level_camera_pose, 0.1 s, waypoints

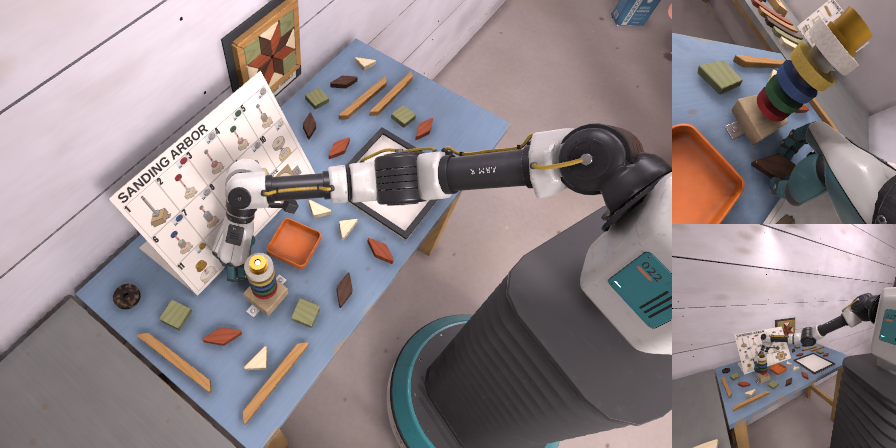R -183 1033 455, -7 100 2, -23 0 -97, 32, tips 15 24 124, 24 70 125, 6 70 125, -10 41 60, -21 40 54. Base. Camera 1051, 2 88 48, 100 -3 0
R454758364493600502477500403032t500500500i500500500m500500500r500500500l500500500 B500500500

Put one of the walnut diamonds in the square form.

R454758364493600502477500403018t500505499i500498499m500498500l501500501 B500500501
